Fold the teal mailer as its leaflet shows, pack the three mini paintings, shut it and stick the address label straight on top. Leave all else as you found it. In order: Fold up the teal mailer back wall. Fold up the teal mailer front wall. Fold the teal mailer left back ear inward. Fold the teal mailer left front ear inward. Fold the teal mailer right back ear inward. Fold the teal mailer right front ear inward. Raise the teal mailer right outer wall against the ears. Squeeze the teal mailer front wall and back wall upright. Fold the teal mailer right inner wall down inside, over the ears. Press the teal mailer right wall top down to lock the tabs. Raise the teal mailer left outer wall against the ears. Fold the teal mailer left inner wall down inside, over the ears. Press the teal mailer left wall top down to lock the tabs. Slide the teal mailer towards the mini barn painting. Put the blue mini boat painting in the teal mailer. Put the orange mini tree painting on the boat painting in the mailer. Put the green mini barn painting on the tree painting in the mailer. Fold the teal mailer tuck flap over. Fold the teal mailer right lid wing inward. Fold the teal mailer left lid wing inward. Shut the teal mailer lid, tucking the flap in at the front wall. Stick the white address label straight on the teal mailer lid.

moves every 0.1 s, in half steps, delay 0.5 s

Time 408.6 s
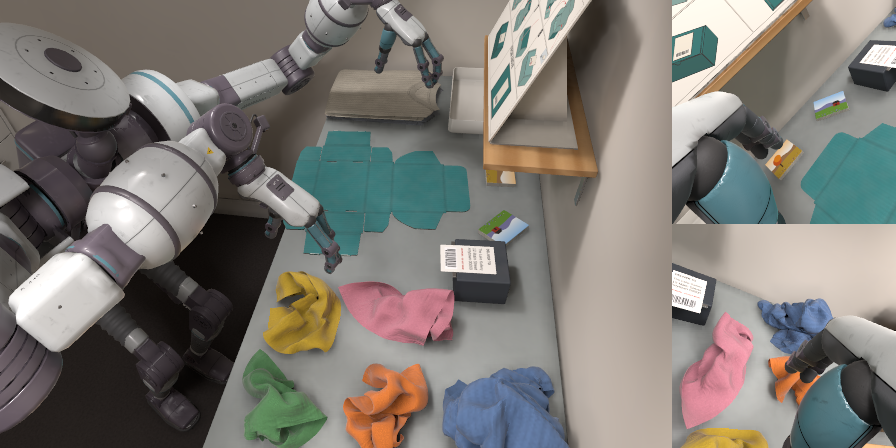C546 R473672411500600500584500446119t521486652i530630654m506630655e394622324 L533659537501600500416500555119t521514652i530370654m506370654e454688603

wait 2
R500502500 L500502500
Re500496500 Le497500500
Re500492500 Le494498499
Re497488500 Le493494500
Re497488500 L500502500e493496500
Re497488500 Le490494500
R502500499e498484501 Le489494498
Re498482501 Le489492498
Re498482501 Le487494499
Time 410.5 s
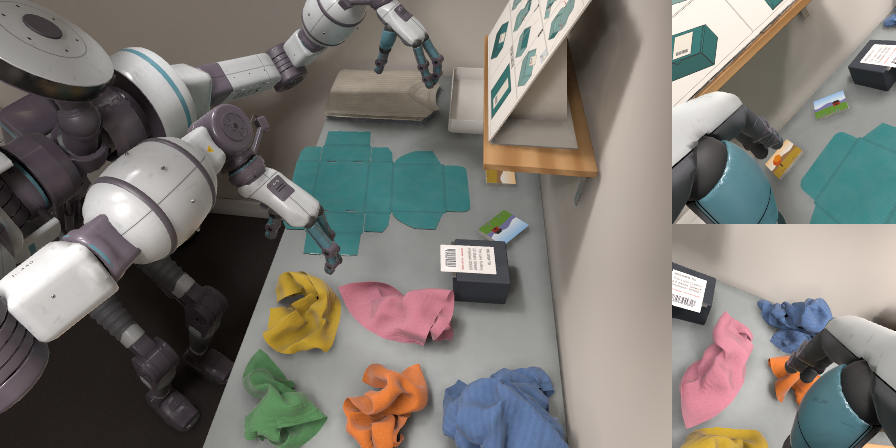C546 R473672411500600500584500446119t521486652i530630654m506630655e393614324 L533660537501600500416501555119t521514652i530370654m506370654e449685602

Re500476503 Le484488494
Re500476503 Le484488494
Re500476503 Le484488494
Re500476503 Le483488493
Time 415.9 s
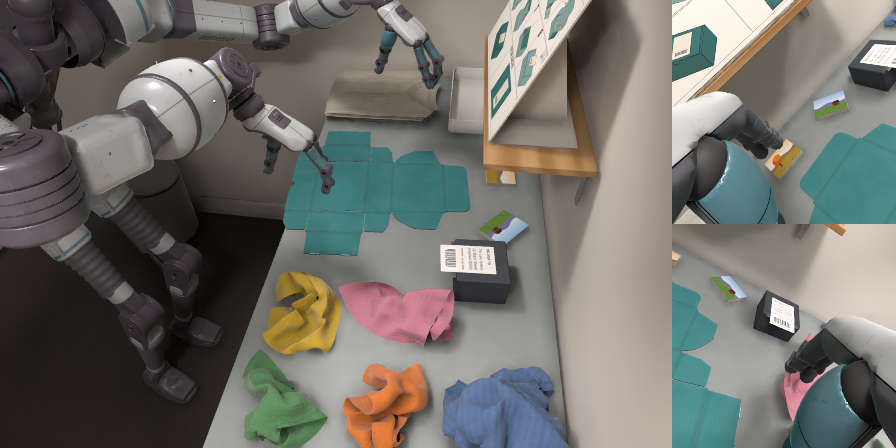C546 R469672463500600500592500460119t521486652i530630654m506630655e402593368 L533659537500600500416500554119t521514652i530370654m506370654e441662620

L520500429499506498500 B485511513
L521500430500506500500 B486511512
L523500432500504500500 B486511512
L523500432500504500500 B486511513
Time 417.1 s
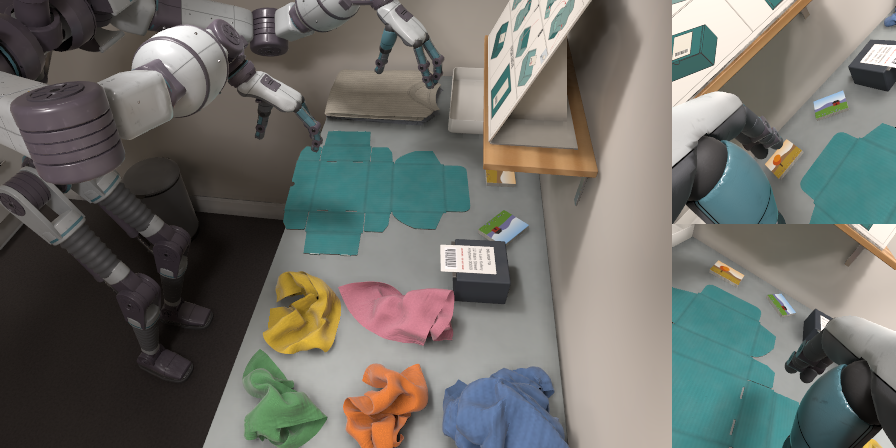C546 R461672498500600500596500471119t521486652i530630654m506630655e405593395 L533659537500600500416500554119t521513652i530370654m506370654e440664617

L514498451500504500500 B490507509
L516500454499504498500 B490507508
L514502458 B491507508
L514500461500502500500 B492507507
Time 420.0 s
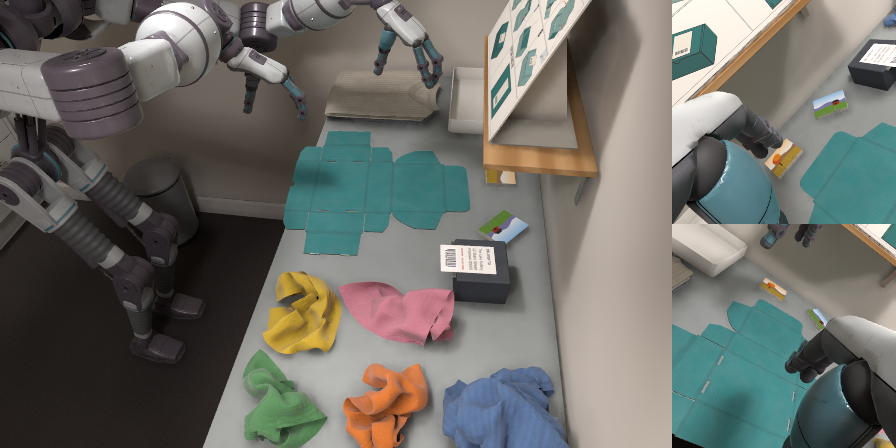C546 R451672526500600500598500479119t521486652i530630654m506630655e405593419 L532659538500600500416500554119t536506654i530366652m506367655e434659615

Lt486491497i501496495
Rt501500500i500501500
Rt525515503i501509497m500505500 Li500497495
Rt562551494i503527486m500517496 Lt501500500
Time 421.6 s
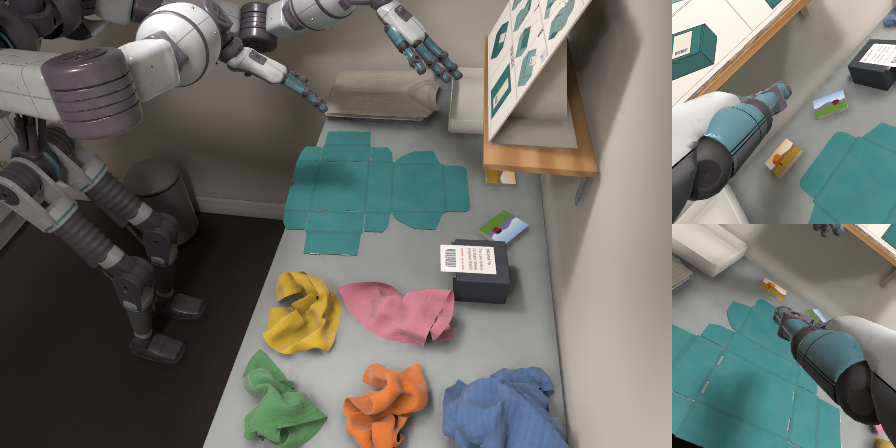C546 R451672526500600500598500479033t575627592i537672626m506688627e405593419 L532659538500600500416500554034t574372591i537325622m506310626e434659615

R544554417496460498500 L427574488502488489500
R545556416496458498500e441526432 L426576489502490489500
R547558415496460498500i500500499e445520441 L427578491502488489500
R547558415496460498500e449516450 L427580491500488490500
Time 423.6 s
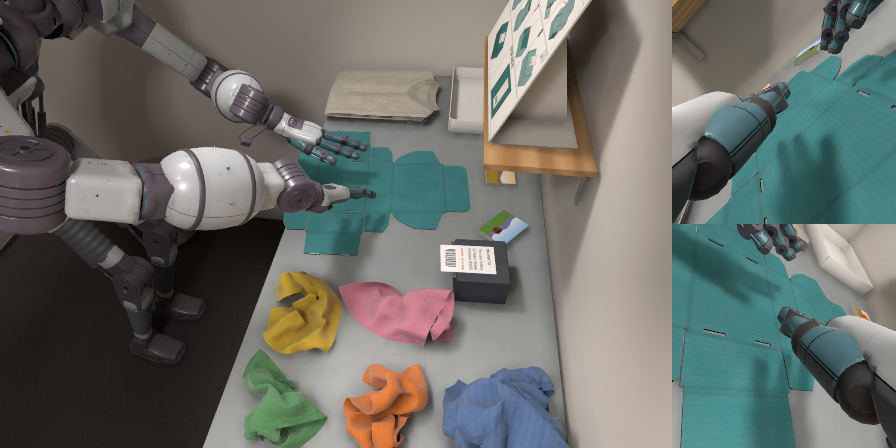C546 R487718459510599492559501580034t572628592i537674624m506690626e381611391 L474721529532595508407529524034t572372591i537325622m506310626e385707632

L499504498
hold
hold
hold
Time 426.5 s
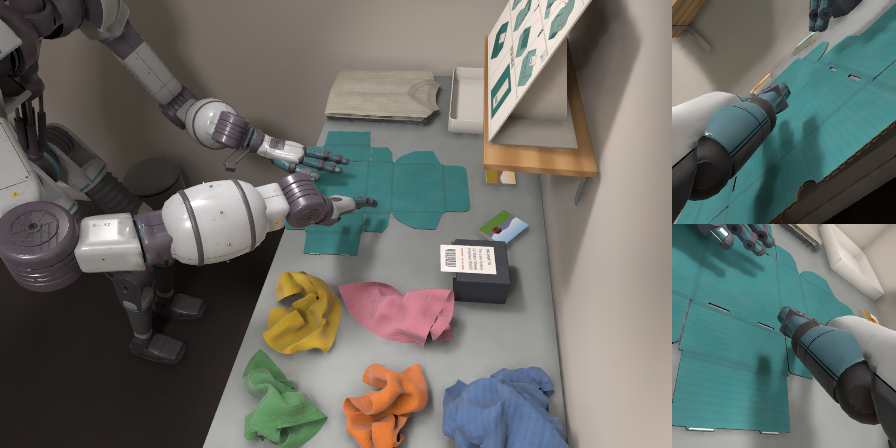C546 R490721455512599491553501585034t572628592i537674624m506690626e372643390 L464732528537592511408534519034t572372591i537325622m506310626e357723619

Re491564529
Re492562533
Re492562537
Re495560541
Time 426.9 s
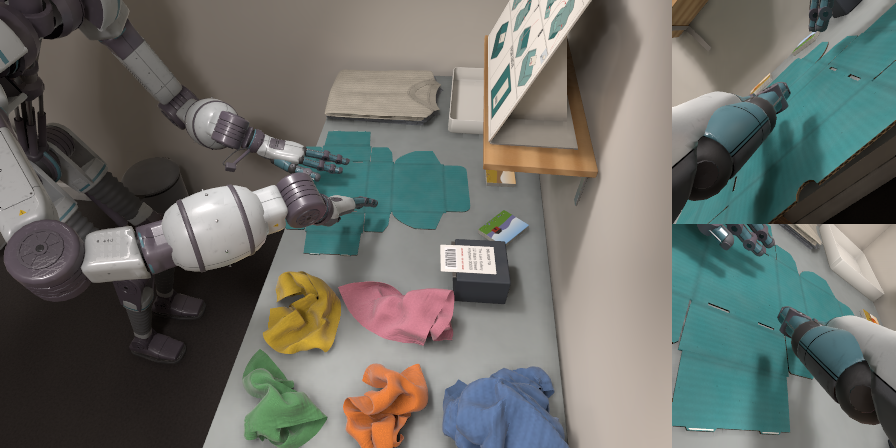C546 R490721455512599492553501585034t572628592i537674624m506690626e369656393 L464732528537592511408534519034t572372591i537325622m506310626e357723619

Re496562545
Re498548538
hold
hold
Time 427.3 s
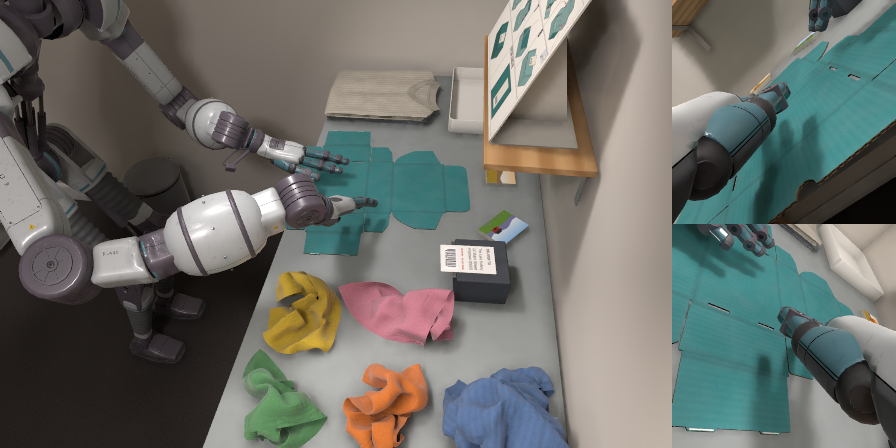C546 R490721455512599492553501585034t572628592i537674624m506690626e367668398 L464732528537592511408534519034t572372591i537325622m506310626e357723619

hold
hold
R500508500 L500508500
R500518500 L500518500
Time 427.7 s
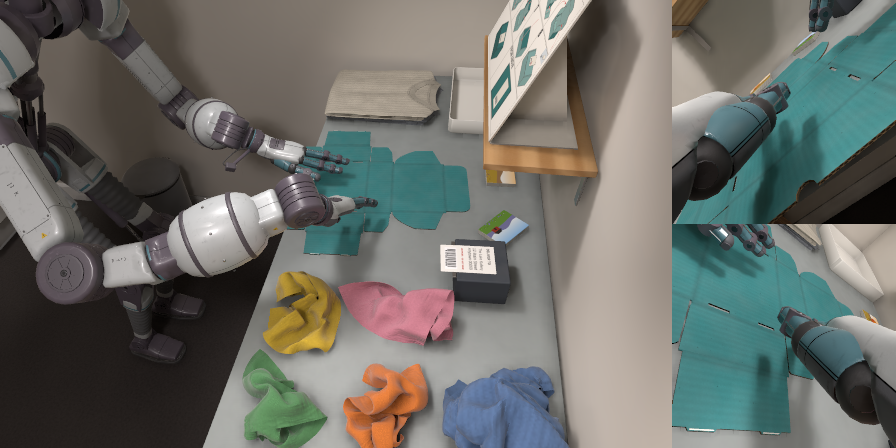C546 R490721455512599492553501585034t572628592i537674624m506690626e366680406 L464732528537592511408534519034t572372591i537325622m506310626e357723619

R499534498 L500532497
R499540498 L502540496
R499538498 L502536496
R500526500 L502526499
L502512499
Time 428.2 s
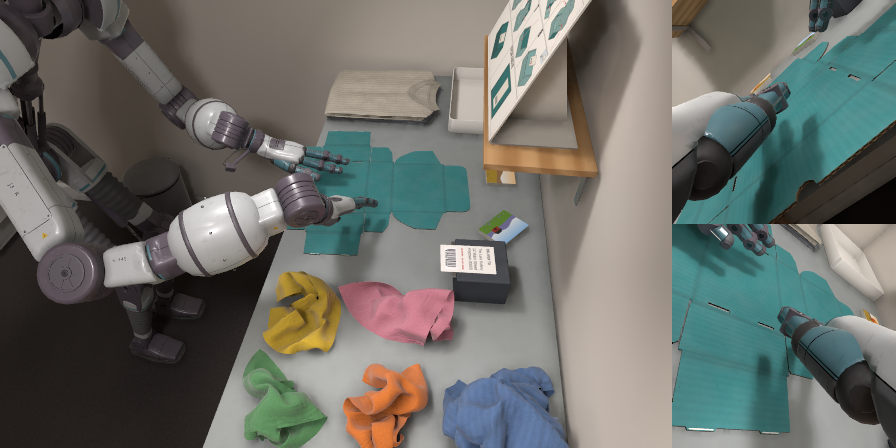C546 R490721455512599491553501585034t572628592i537674624m506690626e366680407 L464732528537592511408535519034t572372591i537325622m506310626e357723619

hold
hold
hold
hold
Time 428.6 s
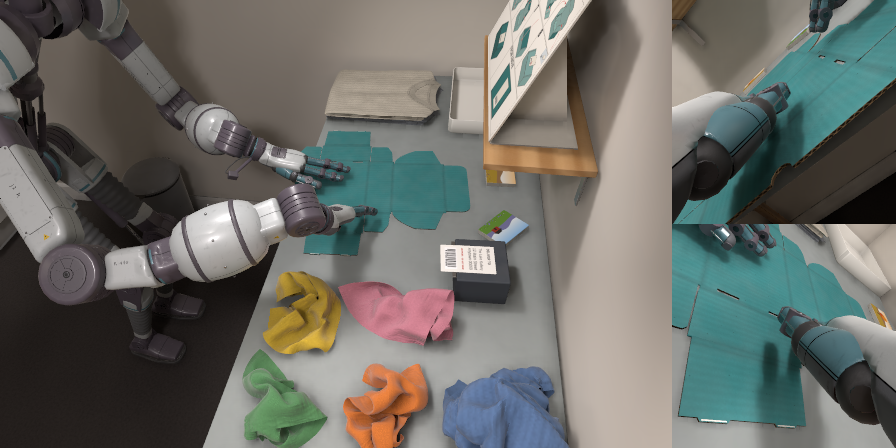C546 R489728455512599491553501585034t572628592i537674624m506690626e364683408 L464739527537592511408534519034t572372591i537325622m506310626e354724618

R500504500 L500502500
R500508500 L500508500
R500512500 L498512501
R500512500 L498512501
R500514500 L500512500i501498498
R500514500 L500512500i501499498
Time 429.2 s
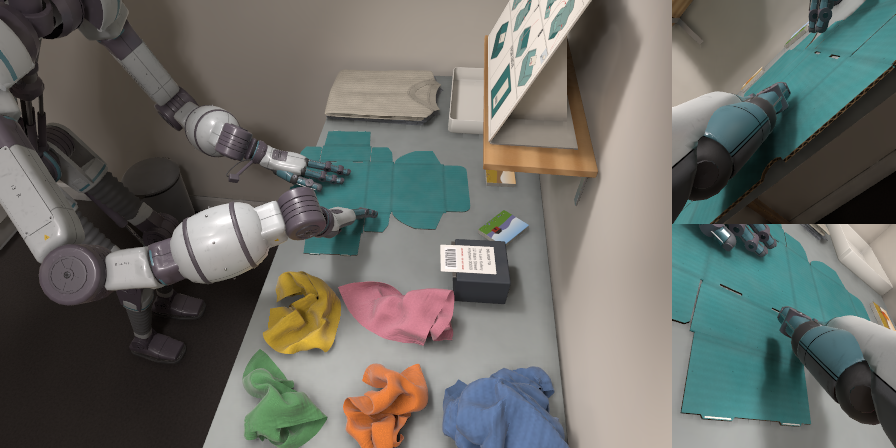C546 R489730455512599491553501585034t572628592i537674624m506690626e364683408 L465741527537592511408534519034t572372591i537325622m506310626e354724618

R500510500 L500510500i501499498
Ri501503495 Lt499500501i502499498
Ri501503495 Lt498500501i501502501
R502504499i501503494 Lt498500502i501502502
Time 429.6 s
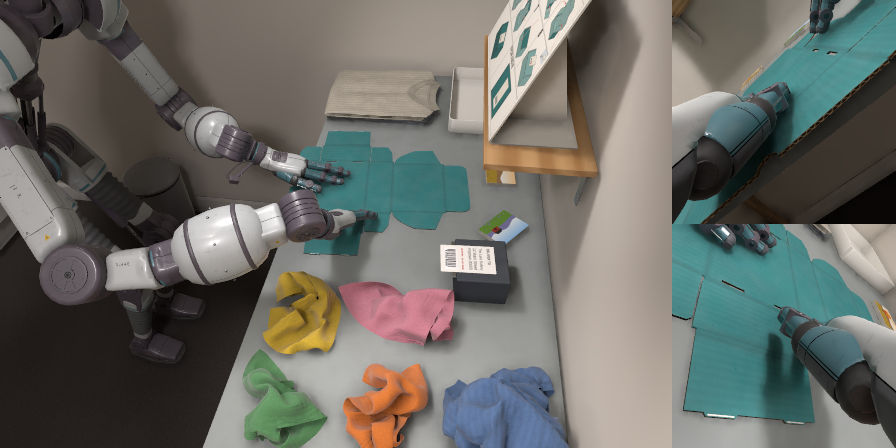C546 R489732455512599491554501584034t572628592i537674624m506690626e364684409 L464742527537592510408535518035t572372591i537323621m506310626e353724618

Ri501503494 Lt499500502i501503502
Ri501502495
R501504502i501501498 L501508502t501501502i501501501
R500508500i500500501m500499501 L500510500i500499499
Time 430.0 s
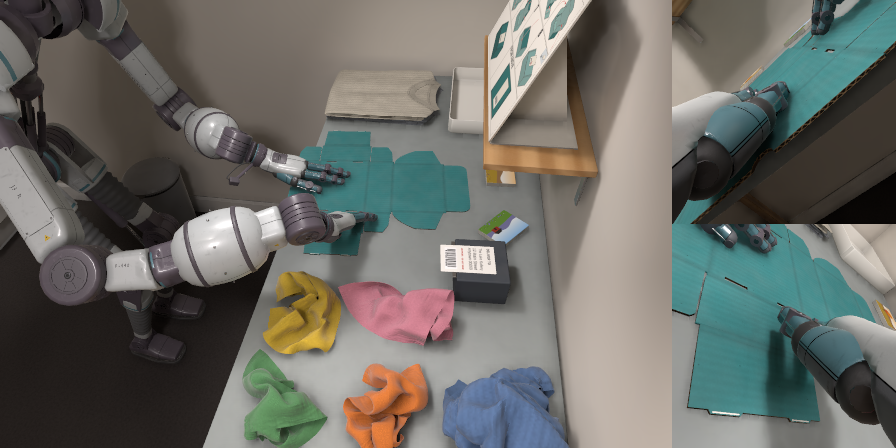C546 R489733455512599492553500585034t572628592i537675623m506690626e364685409 L464743527538592510408536518035t572371591i537321617m506310626e352724618

R500510500i500499502 L500512500t501502502
R502510499i500499503 Li500500501
R503510500i500501500 L501512502m500500499
R503510500i500499502m500497503 Lt502502503i500502503
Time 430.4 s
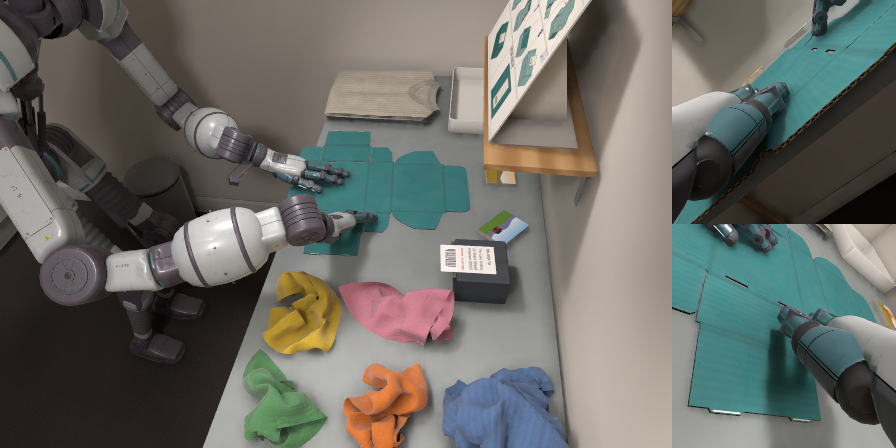C546 R489734455512599492553500585036t572628592i538678618m506690625e364685409 L464743527538592510408536518034t571371591i538322617m506310626e352724618

Ri500499501 Lt501502504i500504505m500501500
Ri500499501m500497504 Lt502503504i500505506
Li499505506m500500501
Ri499498502m501497504 Lt502503504
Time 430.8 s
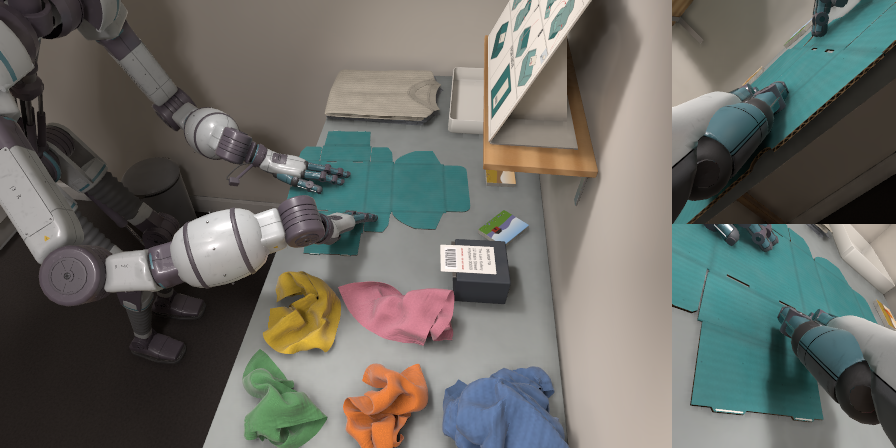C546 R489734455513599492554500584036t572628592i538678618m506691624e363685409 L464743527538592509408536518035t571371590i538321616m506310625e352724618

Lt503504504
R496510501m501496504 L497512502i499504505
R487512502 L489514505505502506500i499504505
R470512502494504505500m501496504 L477514509506504505500
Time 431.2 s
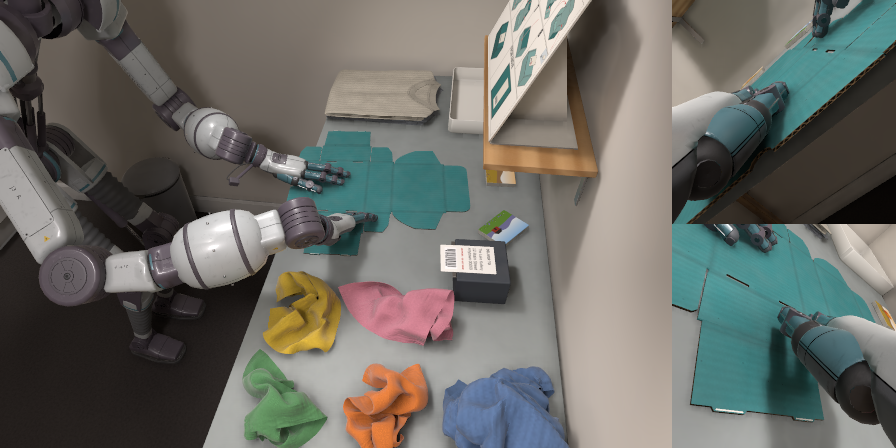C546 R489735455513599493553499585036t572628592i538678618m506691624e363685410 L465743527538592509409537518034t571371591i538322618m506311625e352724618

R450512506494506505500i501498502m502496505 L463514514505506504500t502503504
R434512508494506505500m503495506 L453512517505508504500
R427514508495506504500i502497503 L447512519505508504500
R427514508496506505500i502497504m503494508 L448512517506508505500t503503503
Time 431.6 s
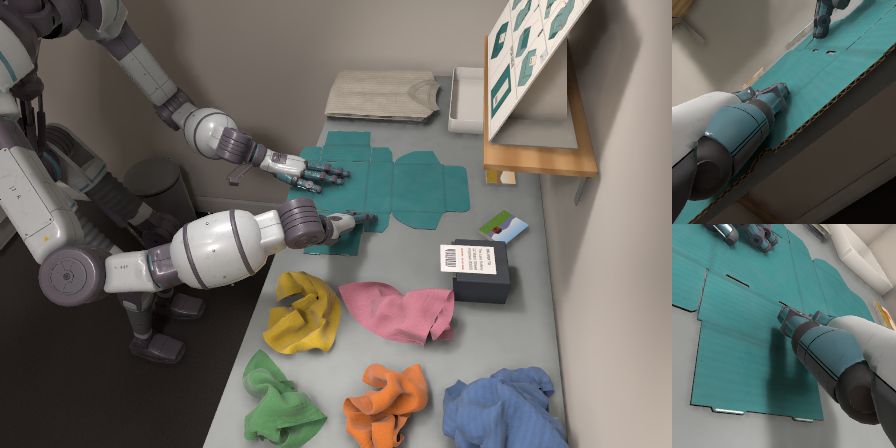C546 R489735455514599493553498585036t572628592i537677619m506690625e363686410 L464743527539592509409537518035t571372592i538322619m506310626e352724619

R430514509495506506500i502497504m504493508 L450514516506508505500t504503503
R440512509 L456514514506508505500
R455514506495502506500i502496505m504495506 L467514512t505504503i501504504
R471516504m505493508 L480514507505504504500t505504504
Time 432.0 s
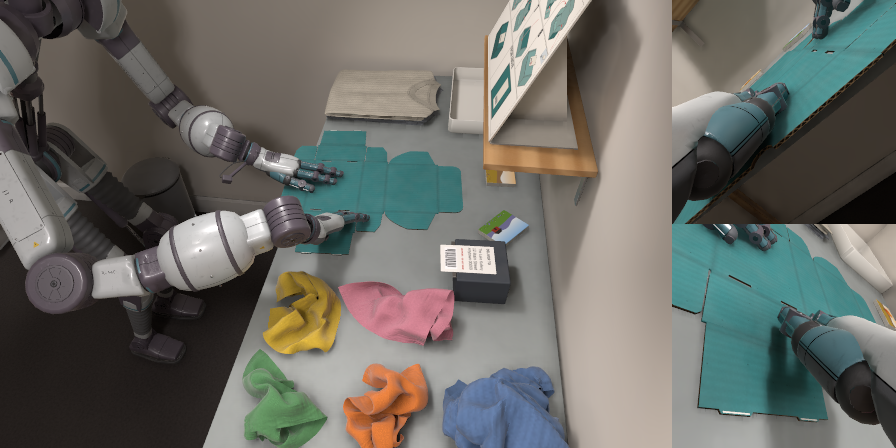C546 R481735456513599493557499582037t572628592i536679618m505692623e355687406 L459743529539592507409537521035t571371592i537322619m506310626e347724623

R486516501i502496504 Lt505504503
Ri502496505m505493508 Lt505504503
Ri503496505m505493508 Lt505505504
L498512501t506504503
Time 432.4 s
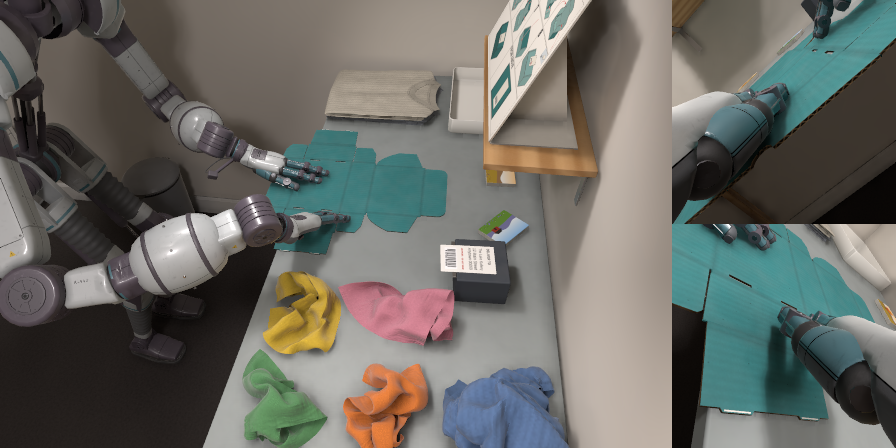C546 R468735458514599492561498579037t572628592i537678618m505691624e343689401 L449743531539592505411537525034t571371592i537322619m506310626e340722630

R496512501i502495505m505492508
R497502500i502495505
R497490500m505492509 Lt505504503
R500468497492494506500i502497503m504492508
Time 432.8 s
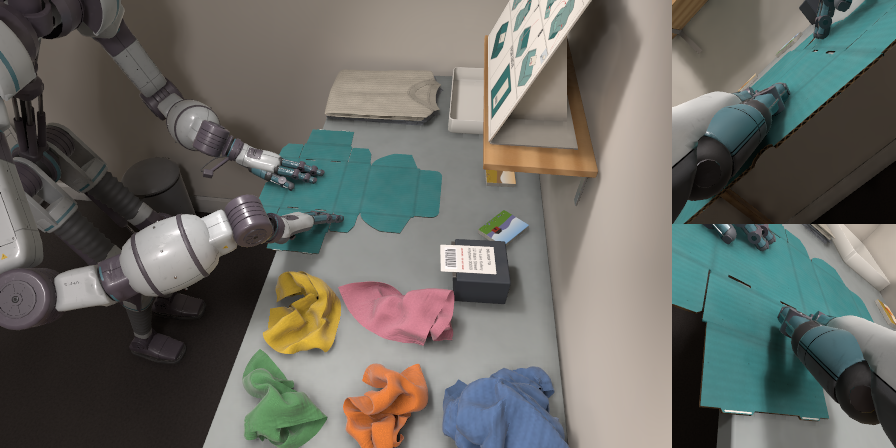C546 R465735459514599493562497578037t572628592i537678618m505691624e340689400 L447743532540592505411537526034t571371592i538323619m506310626e338722632

R509450496492492503500
R525446487493486500500i499502498m500497502 Lt506504503
R538458478495478496500i498503497m497505495
R551474468495468494500i498503497m496507493 Lt506504502
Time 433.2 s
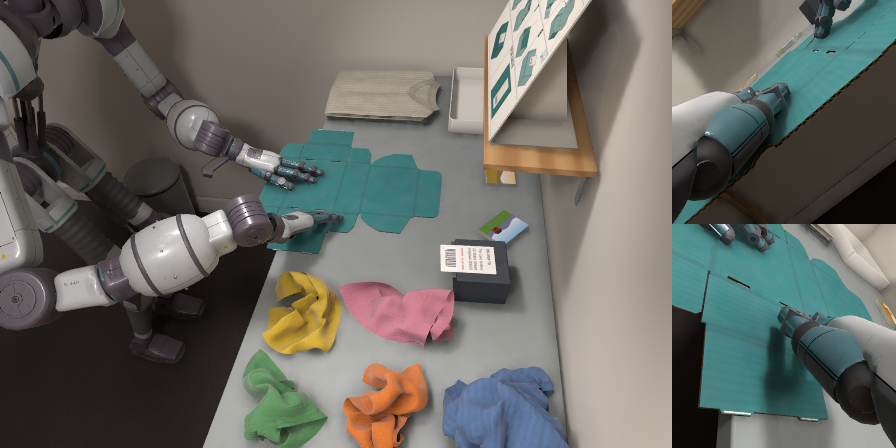C546 R465735459513599493562497578035t572628592i538677620m507690625e340689400 L447743532540592504411537526035t572372592i538323619m506310626e338722632

R561484461496462491500m497506494 Lt505504503
R564490459496460491500i500501499
R564492456495460489500 Lt506504502
R564492456495460489500
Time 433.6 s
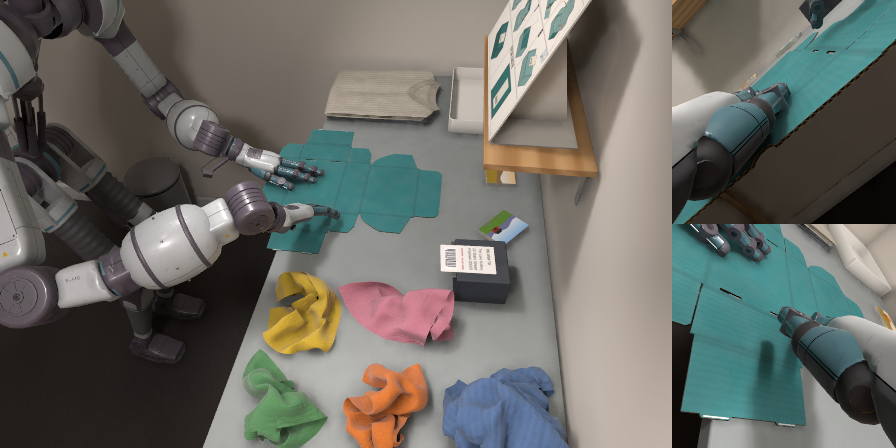C546 R466726457513599490558500581030t572628592i539674623m510682633e344685398 L447743532540592504411537526035t572372592i538323619m506310626e338722632

R566492458495460489500
R566490458495462489500 Lt505503502
R564492459495462489500 Li499504505
R563492457495462489500
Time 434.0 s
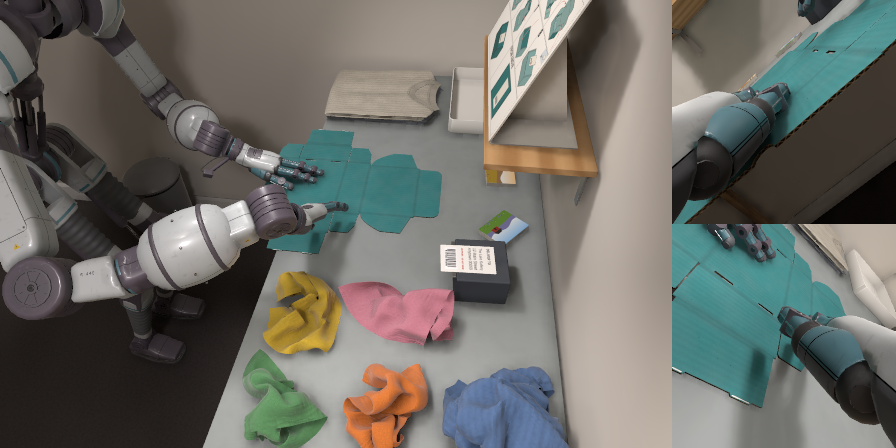C546 R478722450521597492537500593035t572628592i538677620m507689626e354681399 L447743532540592504411537526035t572372592i538323619m506310626e338722632

R560494460493462490500
R548494468494470492500
R536496479496478495500 Lt505504502i500504504
R519498486496490498500 L498512501
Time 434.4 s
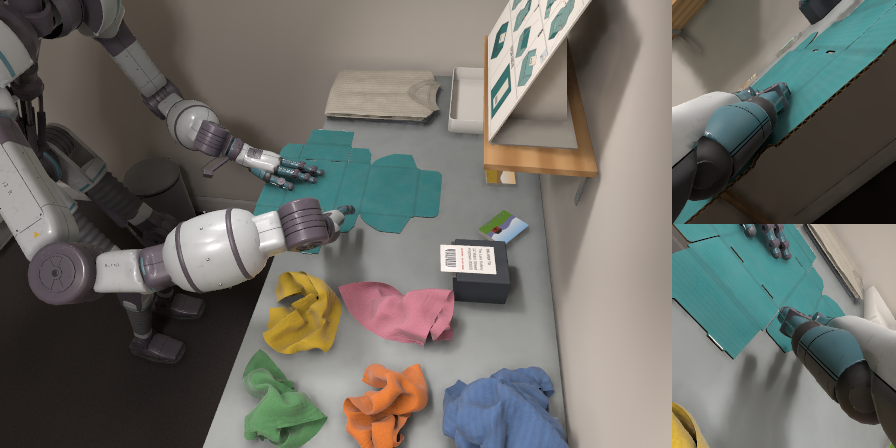C546 R491720442530595496510501600035t572628592i538678619m506689626e367676404 L447743532540592505411537526035t572372592i538323619m506310626e338722632

Lt504503502
Lt504503503
hold
R500502500500500500500 Lt503503503
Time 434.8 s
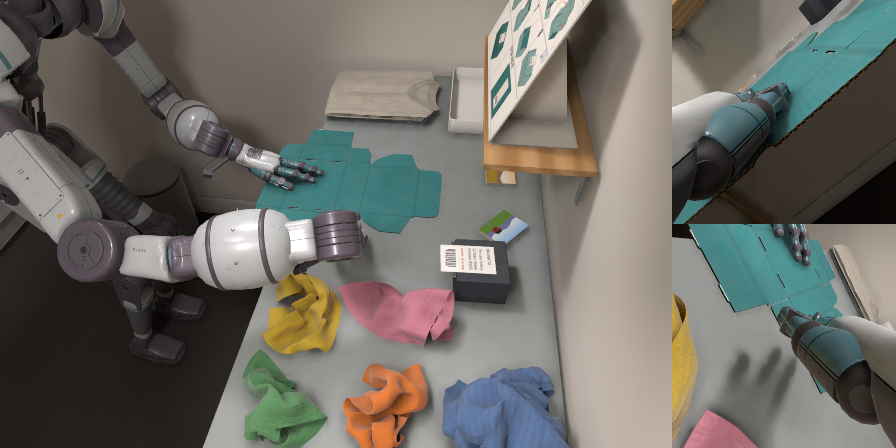C546 R503718435537593502484504599035t572628592i538678619m506689626e381668411 L447743532540592505411537526035t572372592i537323619m506310626e338722632

Lt504503503
L500514500506500501500
L503516500504500495500t503503503
L506518498502500489500t501503503
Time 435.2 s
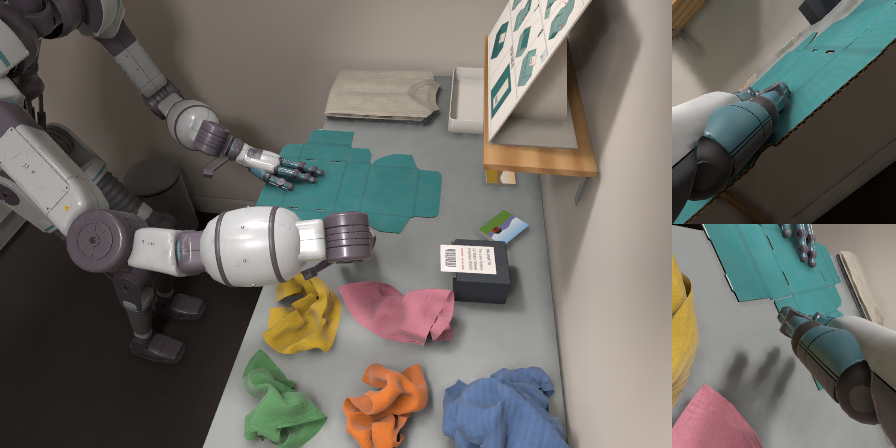C546 R505718433538592502480506598035t572628592i538678619m506689626e385666412 L447743532540592505411537526035t572372591i537323619m506310626e338722632

L509518499501500484500t500502503
L510518497502500482500t503503502
L512516499500500480500
L510516497500500480500t502502502
L510514497499500478500t502501501i501501501
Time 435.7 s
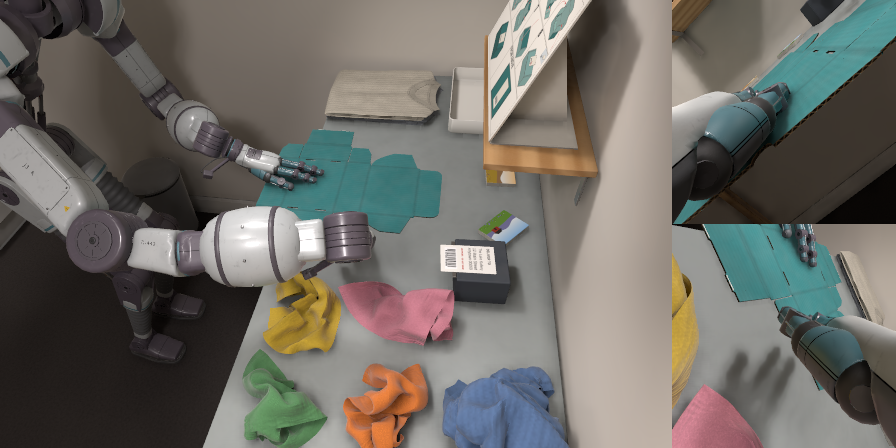C546 R505718433538592502480506598035t572628592i538678619m506689626e385666412 L447744532542591504412540526035t572372592i537323620m506310626e337722632

L510514497499500478500t494498502i501500500
L508512497500500483500t500500501i500498498
L508510497501500487500t498500500i500497497
L506506501500500493500t495499500
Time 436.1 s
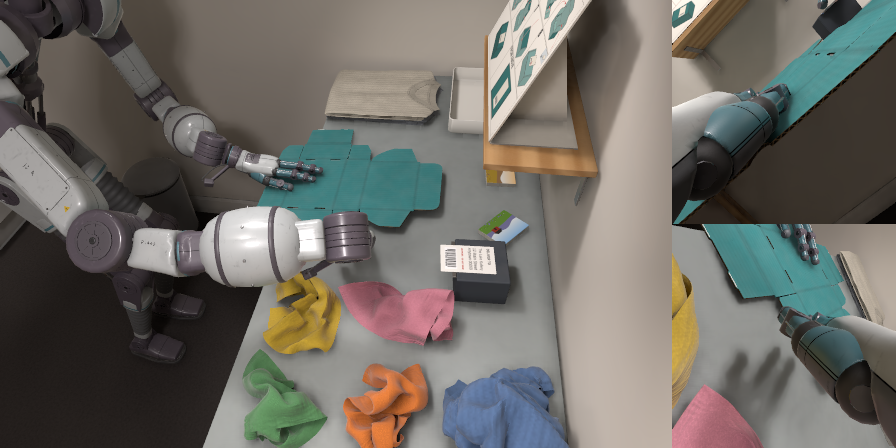C546 R505718433538592502480506598035t572628592i538678619m506689626e384666412 L449745531554584502418552525035t572373592i537325622m506310626e332722632

L503506500t495498500
L503504500502498499500t498499500
Lt498499500
L501502502t498499500
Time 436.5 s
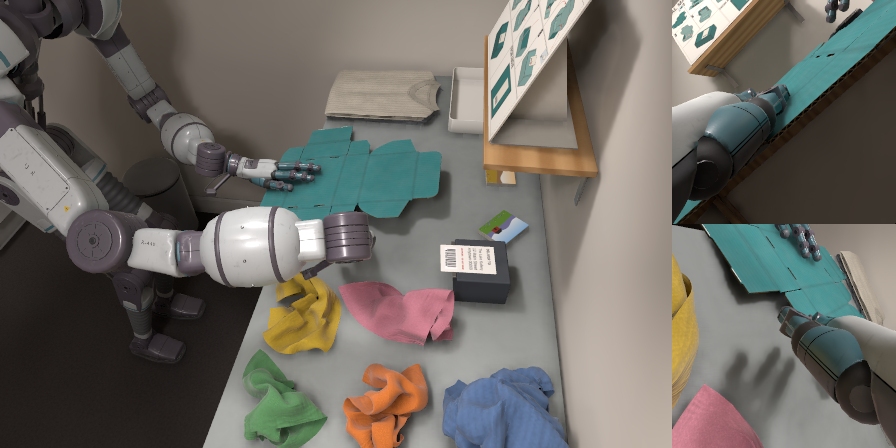C546 R505718433538592502480506598035t572628592i538678619m506689626e384666412 L451747531565576500426563524034t570372593i538325622m506310626e326723630

R501504502
R506514508 L501504502
R510528520503498500500 L503506500t501500499
R515546541506496501500 L503508500t502501499
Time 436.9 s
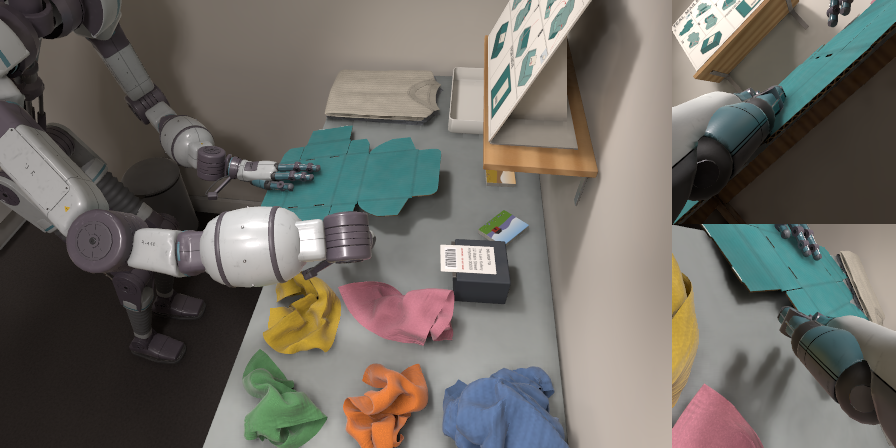C546 R505718433538592502480506598035t572628592i538678619m506689626e384666412 L452747531568574500428566524034t566371593i538323620m506310626e325723629

R518556563507496500500
R520554579508494501500 L503506500t503501500
R519544585510494500500 L503506500
R520528586510492500500e529508548 Lt501501501
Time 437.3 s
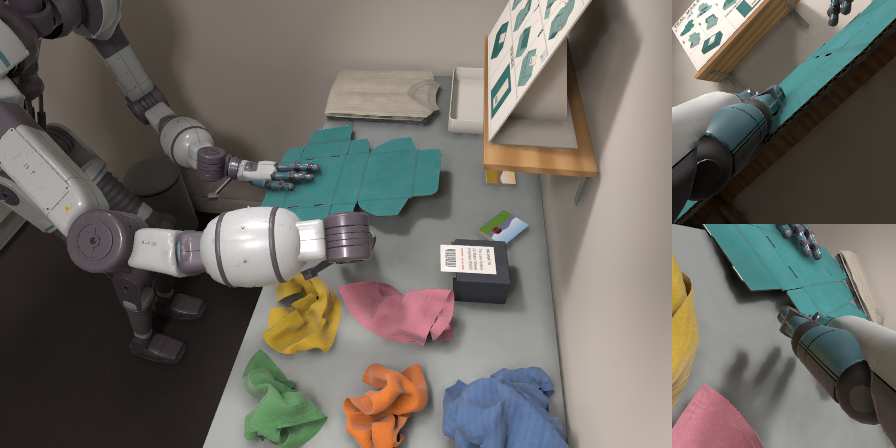C546 R506719434538592502480506598035t572628592i538678619m506689626e385666413 L452747531568573501429566523033t565370592i538323620m506310626e325724629

R519522585510492500500e528504546 L500508500
R522512582508494501500 L502508499t500501502i499501500
R522510585507494500500 L503508500i500501501
R521506584504494499500 Li501502502
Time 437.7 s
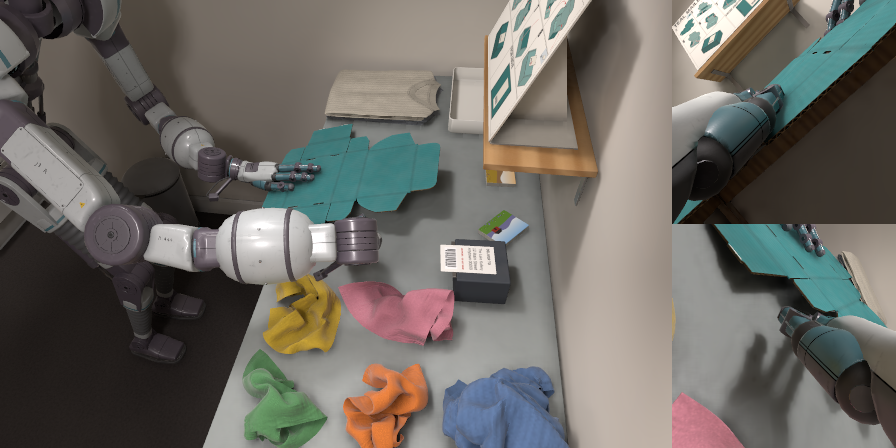C546 R508729445537592508477501597035t572628592i538677619m506689626e389670421 L452748531568573500429566523033t566370591i538323619m506310626e325724628

R519504578503494500500 L501508502m500500499
R515502558 Li502503504
R511502539501498502500 L502510499m501501501
R506502518 Li502504505
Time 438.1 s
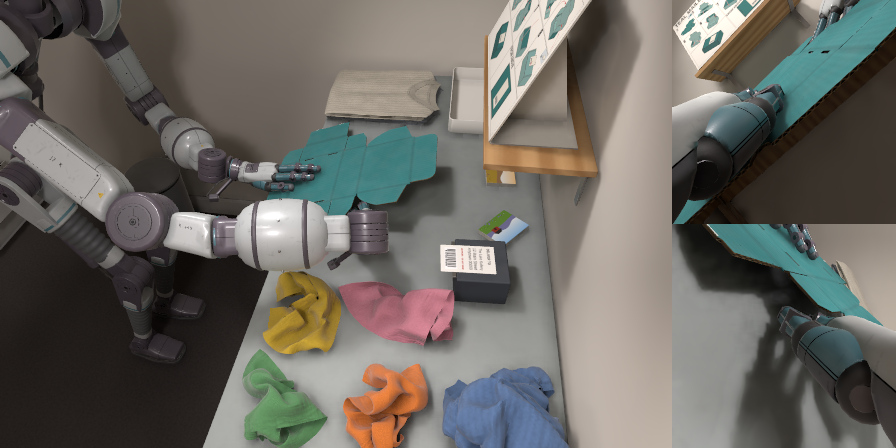C546 R512733462536592516472494596035t572628592i538678619m507689626e395671431 L452748531568573500429567523034t566370591i537321618m506310626e325724628

Li502505506
Lm501502502
L503510500i503506506
R501500502 Li503506507m501502502
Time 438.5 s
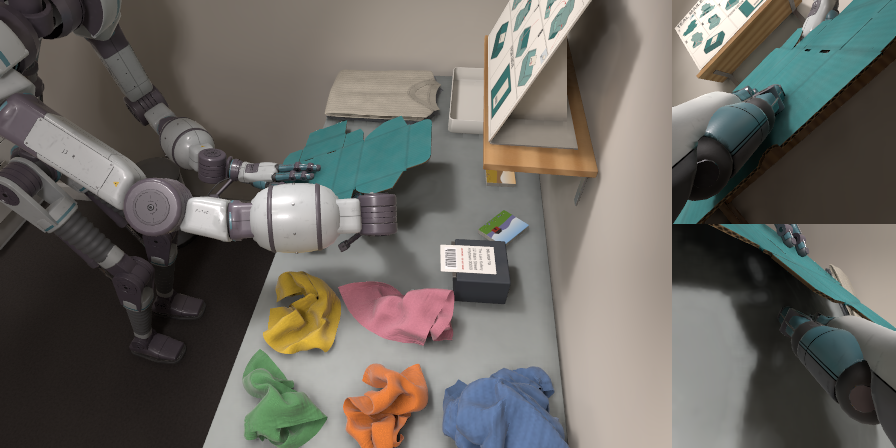C546 R516734478535591520468492594035t572628592i538678619m506689626e400670441 L453749531569572500429567523035t566370591i536320616m506309624e324724628

hold
Li503506507m500502502
Li503507507m500502503
R503500500
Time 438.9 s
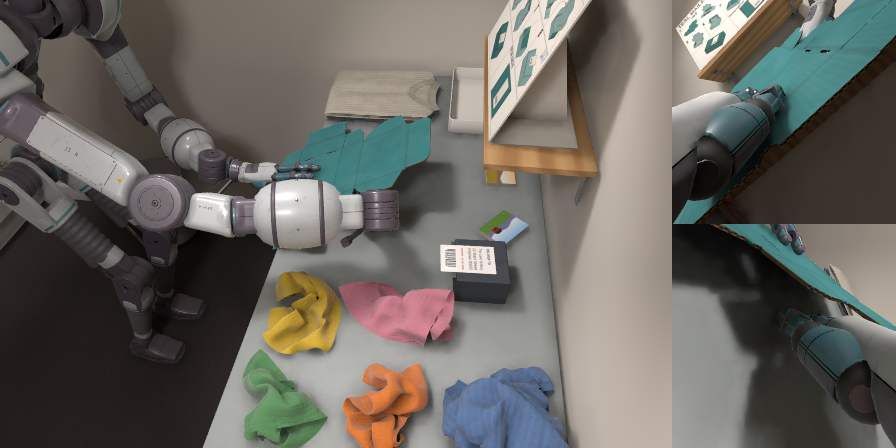C546 R516734480535591521468491594035t572628592i538678619m506689626e401670442 L453749531569572500430567522034t566370591i536321617m506310625e324724628

Li503507507
Lt500501502i503507508
R500500500500500500500
hold
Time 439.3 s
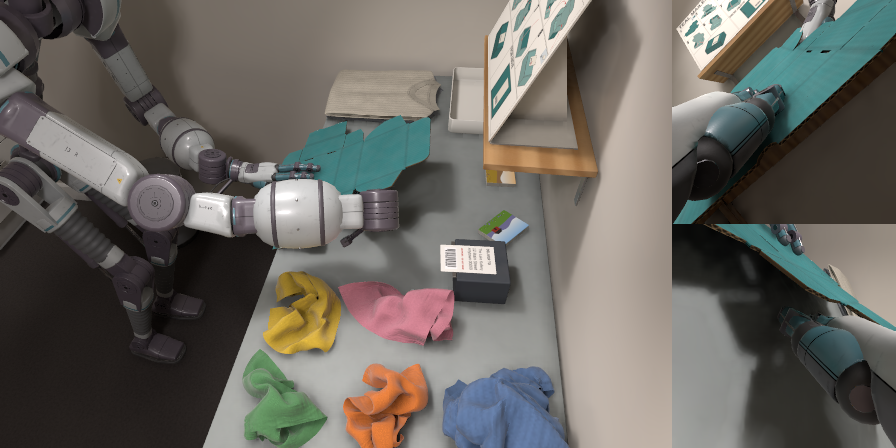C546 R516734480535591521468491594035t572628592i538678619m506689626e401670442 L453749531569572499430568522034t567370591i537321618m507311625e324724628

R502502499 L503512500505500506500i502507508m499501501
L501516502505500511500t500501501
L500516503507500517500i502508508
L498514504509500523500m499501501
L496512505510500527500i503509509
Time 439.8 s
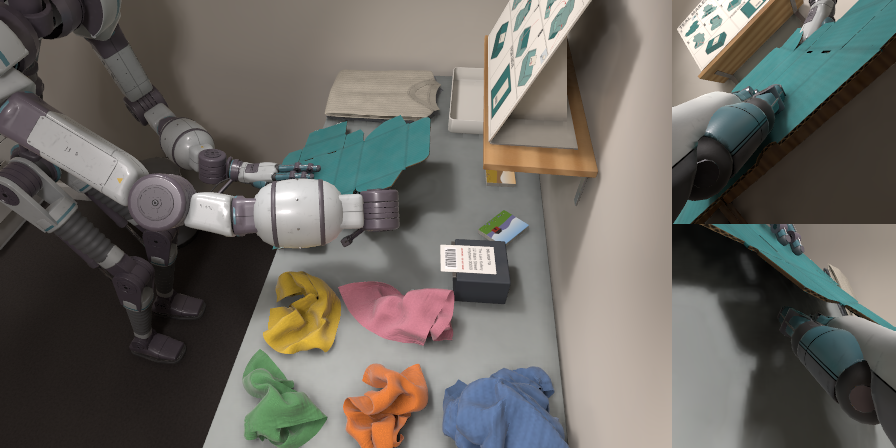C546 R516734480535591521468491594035t572628592i538678619m506689626e401670443 L453748531569572499430568522033t567370592i538322618m507311627e324724628

L496514505511500532500i503509510
L495516506512500533500i503510511
L495518506513500535500
L495520506514498537500t500501503i503512513
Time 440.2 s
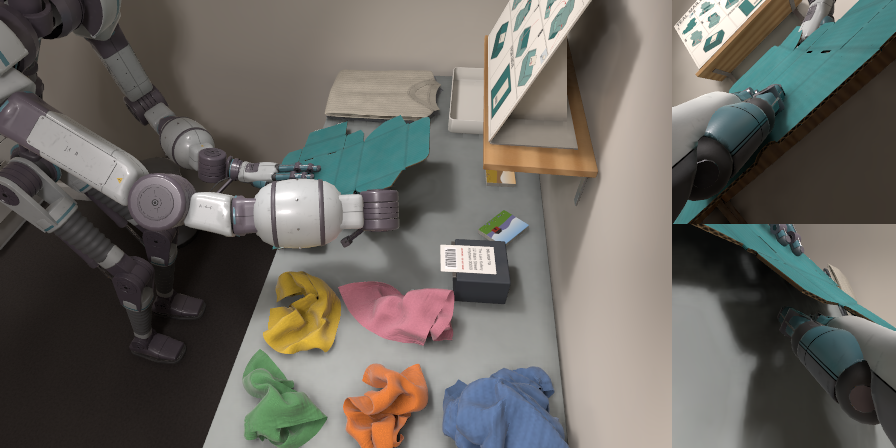C546 R516734480535591521468491594035t572628592i538678619m506689626e401670443 L452749531568574499428566523034t567370591i537321618m506310626e325724629

L495522506512498538500i503513514m500504505
L495522506514498539500i503514515m500505506
L495524506515500541500t501502503
L495526506515500538500t500502504i503515516m500506507
